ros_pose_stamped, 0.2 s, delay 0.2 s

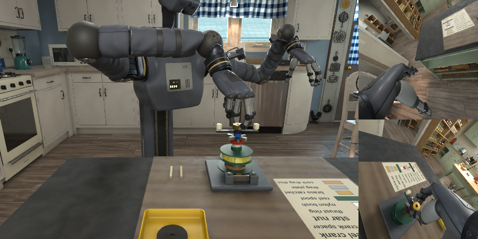R 551 -81 159, 0 1 -100, 100 3 0, 18, tips 14 30 124, 24 63 125, 6 63 125, -10 41 58, -21 40 52. L 378 425 212, 0 0 -100, -100 0 0, 96, tips 15 12 123, 21 -106 124, 4 -106 125, -13 -107 122, -28 -104 102. Base. Camera 989 -514 344, -83 49 -28, 51 86 0
right_pose: {position: {x: 0.5513, y: -0.0811, z: 0.1586}, orientation: {x: -0.695, y: -0.719, z: -0.002, w: 0.004}}
right_gripper: {position: 0.0180}
right_thumb: {thumb_x: 0.0141, thumb_y: 0.0298, thumb_z: 0.1240}
right_index: {index_x: 0.0239, index_y: 0.0629, index_z: 0.1253}
right_middle: {middle_x: 0.0063, middle_y: 0.0627, middle_z: 0.1253}
right_ring: {ring_x: -0.0099, ring_y: 0.0408, ring_z: 0.0579}
right_little: {little_x: -0.0214, little_y: 0.0401, little_z: 0.0520}
left_pose: {position: {x: 0.3776, y: 0.4248, z: 0.2118}, orientation: {x: 0.707, y: -0.707, z: 0.000, w: 0.000}}
left_gripper: {position: 0.0960}
left_thumb: {thumb_x: 0.0150, thumb_y: 0.0120, thumb_z: 0.1231}
left_index: {index_x: 0.0211, index_y: -0.1057, index_z: 0.1242}
left_middle: {middle_x: 0.0040, middle_y: -0.1062, middle_z: 0.1253}
left_ring: {ring_x: -0.0125, ring_y: -0.1069, ring_z: 0.1215}
left_little: {little_x: -0.0281, little_y: -0.1044, little_z: 0.1022}
base: {forward: 0.0000, left: 0.0000, turn_left: 0.000}

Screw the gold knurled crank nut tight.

right_pose: {position: {x: 0.5517, y: -0.0797, z: 0.1583}, orientation: {x: -0.947, y: -0.322, z: 0.001, w: 0.001}}
right_gripper: {position: 0.0032}
right_thumb: {thumb_x: 0.0171, thumb_y: 0.0417, thumb_z: 0.1200}
right_index: {index_x: 0.0223, index_y: 0.0559, index_z: 0.1227}
right_middle: {middle_x: 0.0061, middle_y: 0.0561, middle_z: 0.1226}
right_ring: {ring_x: -0.0099, ring_y: 0.0414, ring_z: 0.0567}
right_little: {little_x: -0.0215, little_y: 0.0414, little_z: 0.0509}
left_pose: {position: {x: 0.3777, y: 0.4252, z: 0.2115}, orientation: {x: 0.707, y: -0.707, z: 0.000, w: 0.000}}
